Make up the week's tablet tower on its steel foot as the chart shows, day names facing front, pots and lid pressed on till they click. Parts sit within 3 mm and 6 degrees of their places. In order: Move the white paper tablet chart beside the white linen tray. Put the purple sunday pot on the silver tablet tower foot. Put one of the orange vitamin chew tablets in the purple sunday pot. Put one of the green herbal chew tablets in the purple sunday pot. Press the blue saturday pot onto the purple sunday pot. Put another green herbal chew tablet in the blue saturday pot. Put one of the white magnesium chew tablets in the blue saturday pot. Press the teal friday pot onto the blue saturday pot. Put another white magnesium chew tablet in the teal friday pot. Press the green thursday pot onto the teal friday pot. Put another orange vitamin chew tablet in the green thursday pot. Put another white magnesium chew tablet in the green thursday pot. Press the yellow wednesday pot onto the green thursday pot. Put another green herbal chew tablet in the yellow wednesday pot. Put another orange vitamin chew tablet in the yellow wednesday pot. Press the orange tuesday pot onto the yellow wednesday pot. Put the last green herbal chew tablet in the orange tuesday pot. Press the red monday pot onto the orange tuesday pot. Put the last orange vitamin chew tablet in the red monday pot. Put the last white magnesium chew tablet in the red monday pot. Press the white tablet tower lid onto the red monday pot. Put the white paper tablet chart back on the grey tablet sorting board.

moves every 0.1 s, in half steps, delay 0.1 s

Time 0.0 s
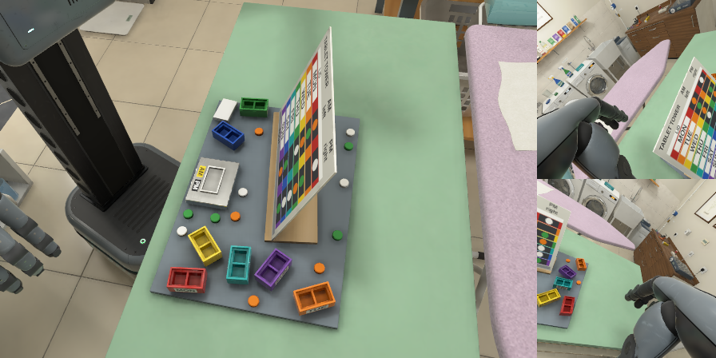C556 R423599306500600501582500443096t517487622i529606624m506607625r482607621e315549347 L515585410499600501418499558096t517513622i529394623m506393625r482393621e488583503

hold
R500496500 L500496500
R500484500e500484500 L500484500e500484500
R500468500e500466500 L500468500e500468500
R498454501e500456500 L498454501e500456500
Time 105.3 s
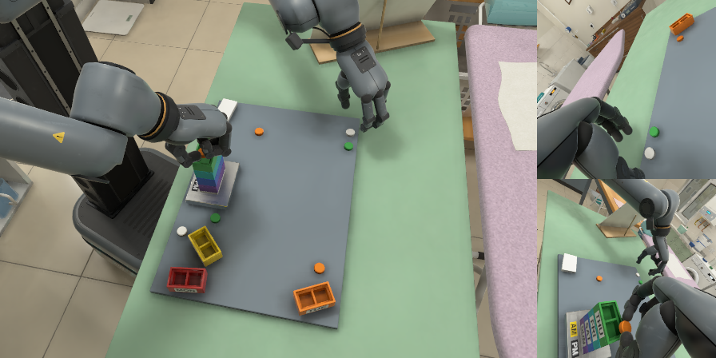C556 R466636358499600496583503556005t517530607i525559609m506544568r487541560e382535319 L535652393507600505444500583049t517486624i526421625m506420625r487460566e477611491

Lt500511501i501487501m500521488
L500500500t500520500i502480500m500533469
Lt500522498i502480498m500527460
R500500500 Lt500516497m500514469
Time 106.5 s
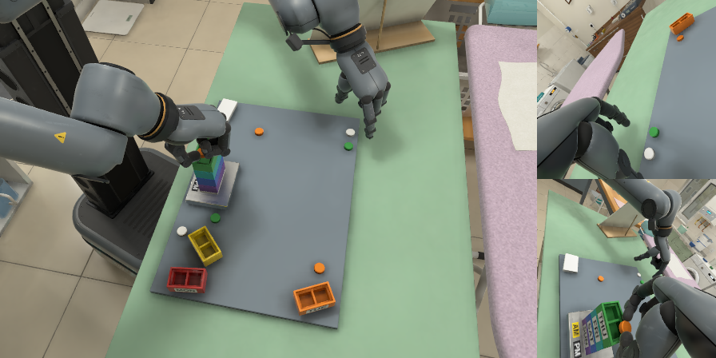C556 R465637359499600496583503556005t517530607i525559609m506544568r487541560e382535319 L535653393507600505444500583057t517505624i528406625m506456575r487460566e477611491

R498510504 L498502497500500500500i499511487
R500508500 L496502498i499511486
R500504500 L497502499t500499496i499510491
L499502498t500494491i499510496
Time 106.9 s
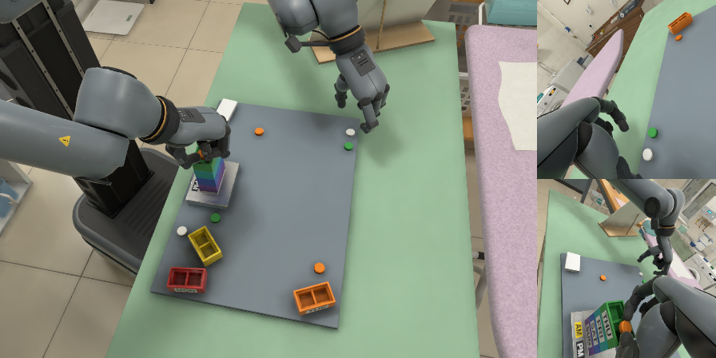C556 R465639359498600496583503556005t517530607i525559609m506544568r487541560e383536319 L535653392508600505445500583041t517497624i527423611m506456575r487460566e477611490

L499502498t500489484i499506499
L498502497t500490487i499505500
L496502498t500491492
L496504498t500490498
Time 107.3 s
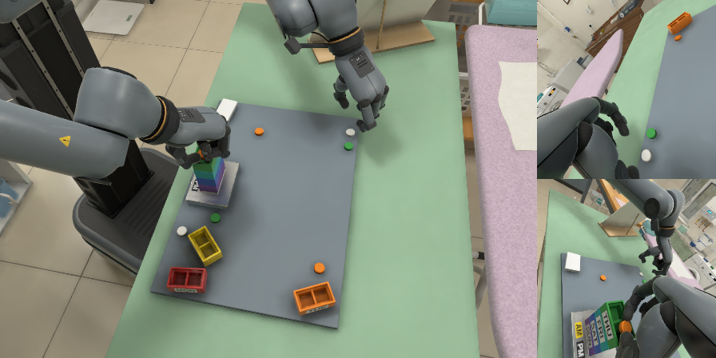C556 R465639359499600496583503556005t517530607i525559609m506544568r487541560e383536319 L534654392508600505445500583025t517485609i526431609m506456575r487460566e477611490

L499516498t500499499i500502499m500500499
L500532500t500500499i500500499m500500499
L501544502t500498500m500501500
L501546502i500499500m500500501
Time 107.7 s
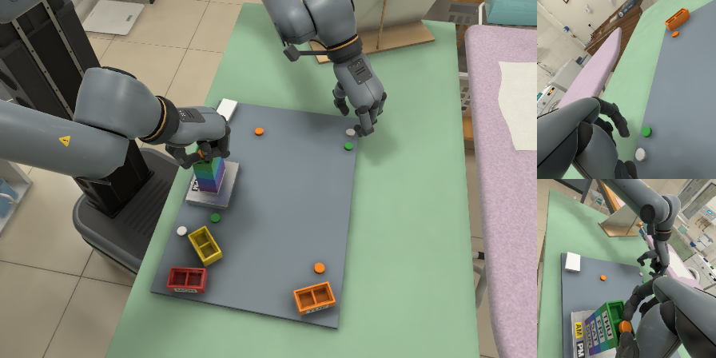C556 R465639359499600496583503556005t517530607i525559609m506544568r487541560e383536319 L534658392508600506445500583020t517480607i526433608m506456574r487460566e476612489

L498536501t500496500i500500501
L498524501t500499499i500502500m500500499
L500516500t500499500i500500501m500500499
L500514500t500499500i500499500
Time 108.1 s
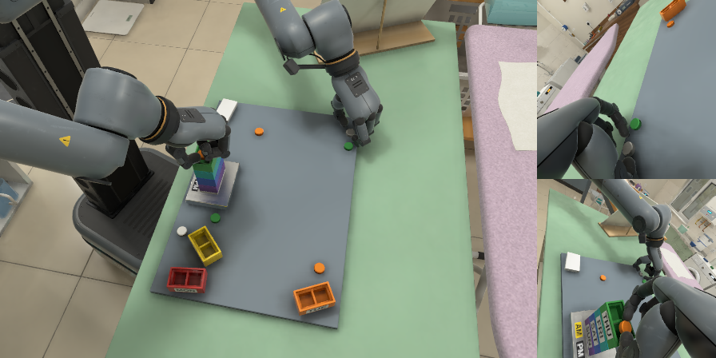C556 R465639359499600496583503556005t517530607i525559609m506544568r487541560e383536319 L534665392508600505445500583015t517476607i526433609m506456575r487460566e475614488

L500508500i500499500m500500501
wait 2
Li500498501
hold
Rt501501500i500499499 Lt500495500i500504501
Rt499500500i500499500
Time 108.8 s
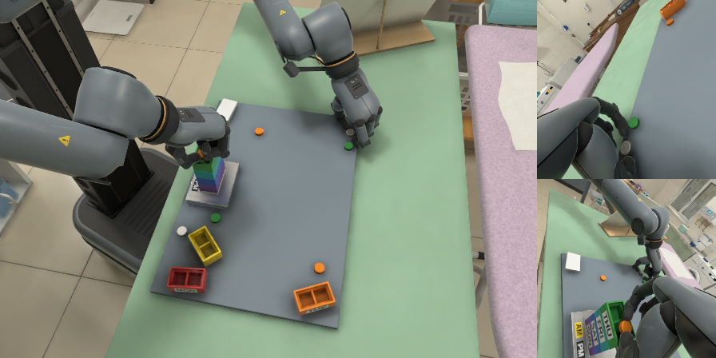C556 R465639359499600496583503556005t517530607i525559609m506544568r487541560e383536319 L534666392508600505445500583014t517475607i526433608m506456575r487460566e474614488

Rt500499500i500501500
Rt500497500i500505500m500500501r500500501 Li500504500
Rt501493500i501509500m500500504r500499503 Li500504501
Rt501495500m500500505r500499504 Lt500499501i500504501
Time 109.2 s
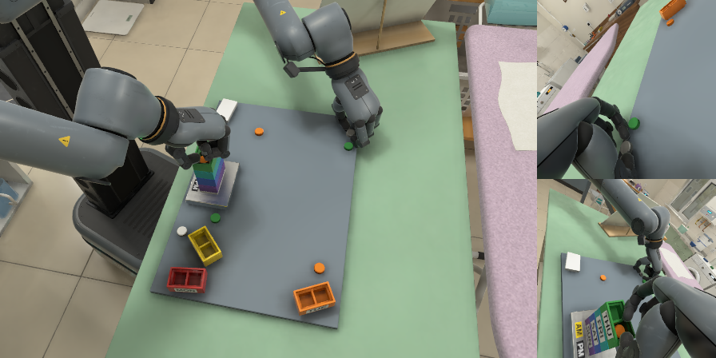C556 R465639359499600496583503556006t516529607i525561609m506544568r487541561e383536319 L534666391508600505445500583007t517471607i525437608m506456575r487460566e474614488

Rm500500505r500500504 Li500499501
Rr500500503 Lt500500499i500501499m500500499
Lt500499499m500500497r500500497
Rr500500501 Lt500498499i500503499
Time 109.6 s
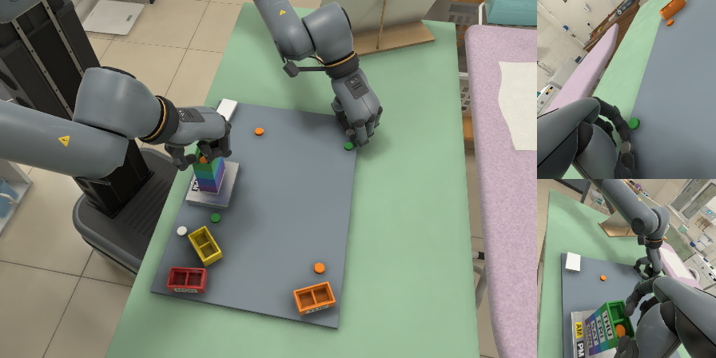C556 R465639359499600496583503556015t517524607i526568609m506544574r487540565e383536319 L534666392508600505445500583005t517470607i525439609m506456575r487460566e474614488

R500496500 Lm500500497r500500497
R500486500502500499500 Lm500500497r500500497
R500474496 L499500503m500500497
R498464489502500499500 L499494503501500502500m500500497r500499498
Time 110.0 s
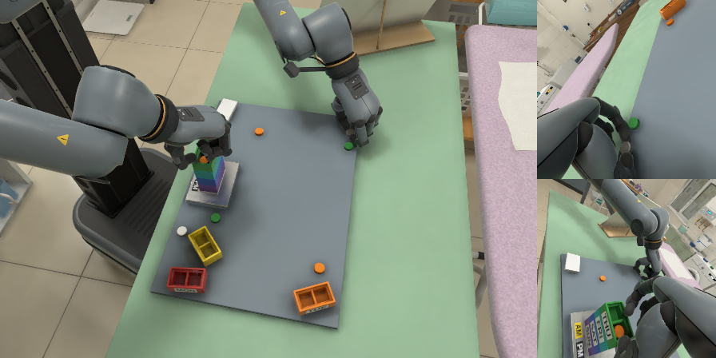C556 R465638359499600497583503556015t517524607i526568609m506544574r487540566e382536319 L534666391508600505445500583005t517470607i525440608m506456571r487460562e474614488

R498468473502500499500 L498486501
R498484450503502498500 L499476498499500503500
R495514429 L494462497
R496546414503502501500 L486444492499502503500
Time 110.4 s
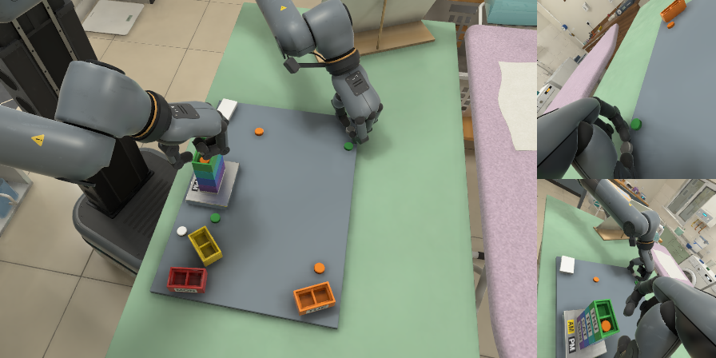C556 R465632353500600498583501555015t517524607i526568609m506544574r487540566e375536318 L534664392506600505445499583005t517470607i525440608m506456568r487459560e475614488

R498566413 L474428487500502504500
R496576419500504500500 L459420482500504504500e517480502
R496568435 L445420477500506504500
R497552455 L434426474500506504500t501497499i500503499m500499499r500499499
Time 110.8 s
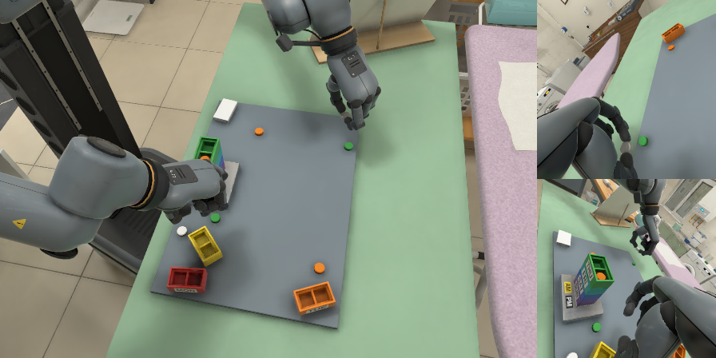C556 R464644335500600500584500554015t517524607i526568609m506544574r487540566e373548315 L528649389504600505446498584005t517470607i525440608m506456568r487459560e477611490

R498532473 L423436468500506504500
L418444467500506504500
L414452465499506503500
L411460464499506503500
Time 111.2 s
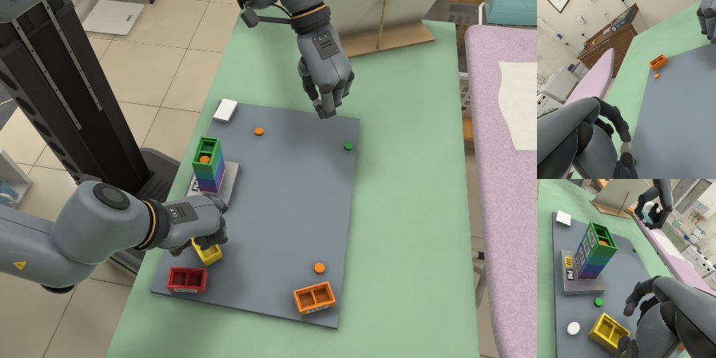C556 R464652329500600500585500553015t517524607i526568609m506544574r487540566e373554314 L512635383502600504450497587005t517470607i525441609m506455567r487458560e479610486

R500500500 L408468461501506502500
L407474460501506502500
L407484460501506502500
L405494461501506502500
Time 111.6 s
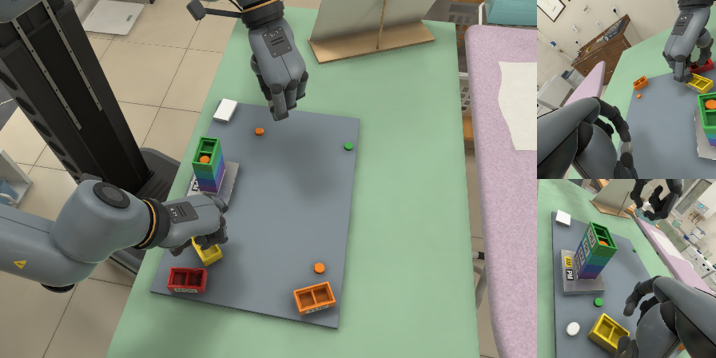C556 R464652329500600500585500553015t517524607i526568609m506544574r487540566e373554314 L492627375501600504454497589005t517470607i525441609m506455567r487458560e478611479

L409508463500506500500
L415528466500506500500
L435538473
L464540486
